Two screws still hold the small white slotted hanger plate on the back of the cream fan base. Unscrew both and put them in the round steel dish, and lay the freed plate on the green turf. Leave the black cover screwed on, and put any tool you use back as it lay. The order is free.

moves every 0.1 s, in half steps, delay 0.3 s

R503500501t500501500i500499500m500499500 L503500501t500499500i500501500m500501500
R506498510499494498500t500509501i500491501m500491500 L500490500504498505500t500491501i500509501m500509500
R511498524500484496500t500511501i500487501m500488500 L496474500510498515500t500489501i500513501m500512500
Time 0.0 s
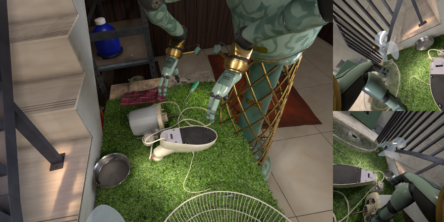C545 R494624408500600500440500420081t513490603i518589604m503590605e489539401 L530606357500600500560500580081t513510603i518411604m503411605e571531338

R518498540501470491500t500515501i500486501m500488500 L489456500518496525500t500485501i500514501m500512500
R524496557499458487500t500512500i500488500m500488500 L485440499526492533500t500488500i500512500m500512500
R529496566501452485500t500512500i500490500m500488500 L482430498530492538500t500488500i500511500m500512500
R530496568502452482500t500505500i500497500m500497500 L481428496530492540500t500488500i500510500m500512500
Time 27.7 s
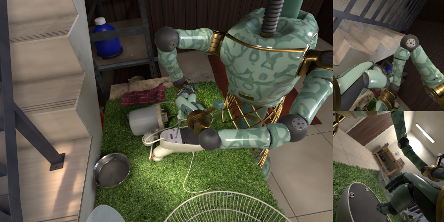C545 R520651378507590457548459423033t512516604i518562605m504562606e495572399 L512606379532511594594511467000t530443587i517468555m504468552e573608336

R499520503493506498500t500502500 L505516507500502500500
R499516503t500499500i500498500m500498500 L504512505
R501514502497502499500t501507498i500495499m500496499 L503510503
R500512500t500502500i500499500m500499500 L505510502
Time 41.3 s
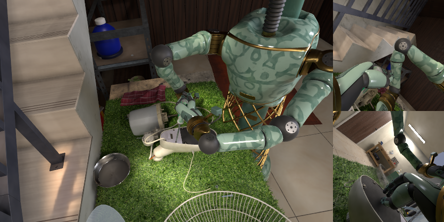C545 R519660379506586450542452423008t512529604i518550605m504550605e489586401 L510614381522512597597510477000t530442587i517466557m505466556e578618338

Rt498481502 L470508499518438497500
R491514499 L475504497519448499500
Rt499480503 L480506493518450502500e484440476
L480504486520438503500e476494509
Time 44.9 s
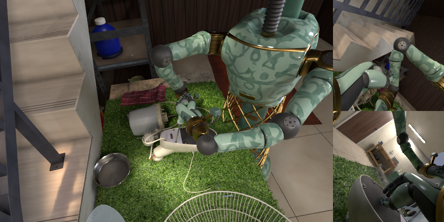C545 R519660378507586450542452423009t513528604i518550605m504550605e489586401 L512614380533513594594509466000t530442587i518466557m505465556e573611338

R494514500t498480503 L464510501520416497500e569560495
L466506496522418500500
R491514499t499480503 L469504491524426501500
L470504488524426501500
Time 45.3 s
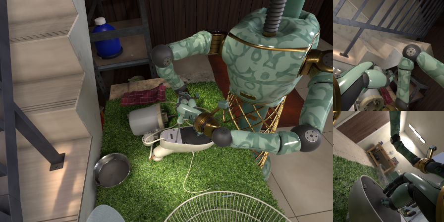C545 R519660379506586449542452423009t512529603i518550605m504550605e489586401 L505614382485506599598510514000t530442587i518466556m505466556e588620332

R493516498t499480502 L472506483524418501500e462516530
R495514498 L472508477523410500500e448550561
Rt499479503 L475510473523402500500e433562594
Rt499479503 L482510469524400501500e428552615
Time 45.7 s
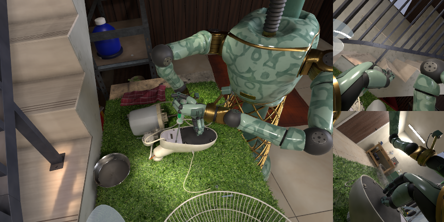C545 R519660379507586449542452423007t513530604i518550605m504550605e489586401 L497612380433494574574507567000t530442587i518466556m505466556e585617332

L490512469522414502500e441530608
L494512474518434502500e454506582
L496506484511462502500e472496545
L499502498503490503500
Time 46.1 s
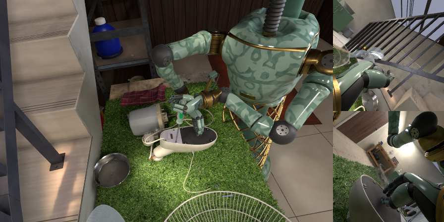C545 R519660379506586449542452423007t513530604i518550605m504550605e489586401 L492610372402487512513495599000t530442587i518466556m505466556e571626353

Rt499478502 L501502508497522503500
L503502514493548503500
L507504523487574501500
R499512498t498477503 L514506531483594500500
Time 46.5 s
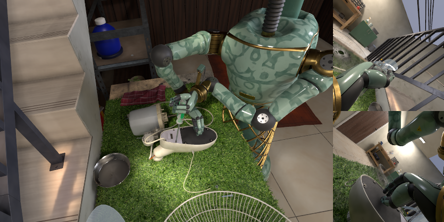C545 R518660379507586450541452423007t513531604i518550605m504550605e489586401 L492610369401487492494491599000t530442587i517466556m504465556e568625356

L524506529483598500500
L529506525483594500500
Rt498478503 L528504517485586499500
L528506513485576499500
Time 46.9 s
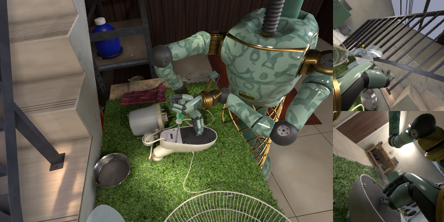C545 R519660379507586450541452423007t514530603i518550605m504550605e489586401 L494610377414489550550501587000t530442587i517466557m504465556e581618335

R497512499 L527512509484572498500e517548517
Rt497478503 L527516503483576496500e484520519
L533508502485586499500e447472514
Rt497479502 L530504499485584499500e424450520
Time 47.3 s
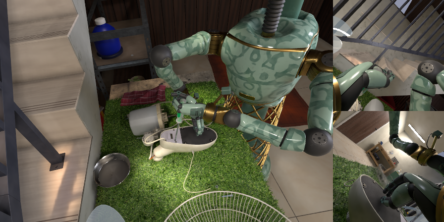C545 R519660379507586450541452423008t514530604i518550605m504550605e489585401 L501612381459498591591508541000t530442587i517466557m504465556e590620331

L526504494487572501500e417450534
L519502493491552499500e433460538
R498512501 L511500496496524500500
Rt496478502 L506502500
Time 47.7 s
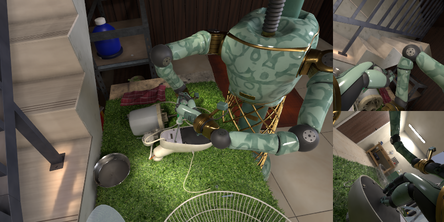C545 R519660379507586450541452423008t513530605i518550605m504550605e489585401 L509614381518510598598509481000t530442587i517466557m504465556e575613337

hold
hold
Rt496479502 L501500502
Rt496479502 L501498502
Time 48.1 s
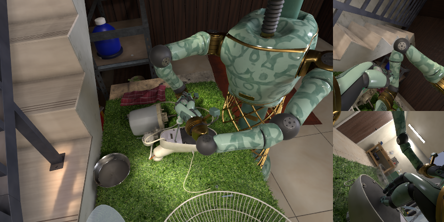C545 R518660379507586450541452423008t514530604i518550605m504550605e489585401 L512614380534512593593508465000t530442587i517466557m504465556e571610339

L503496501
Rt495479502 L502494499499502498500
L503496503497502497500
L504500505497502497500
